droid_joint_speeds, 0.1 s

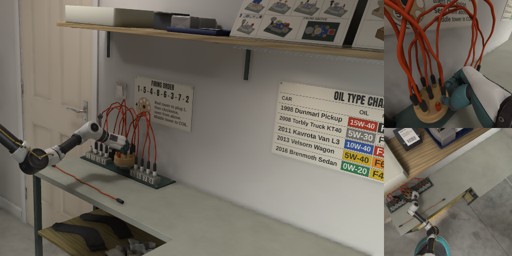R joints 25 35 83 -1 -58 88, 601 -550 931, 65 6 -76, 24 -96 13, 12, tips 15 28 124, 15 66 126, 6 42 72, -10 41 64, -22 40 57. Torso joints 316. Base. Camera -1203 -1607 1595, 90 35 -25, 37 -93 6

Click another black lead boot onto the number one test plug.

[-0.65, 0.59, 0.79, 0.39, -0.25, 0.45, 0.85, 0.000, 0.000, 0.000, 0.000, 0.000, 0.000, 0.002, 0.007, 0.012, 0.000, 0.000, 0.014, -0.005, 0.000, 0.014, 0.000, 0.000, 0.000, 0.00]
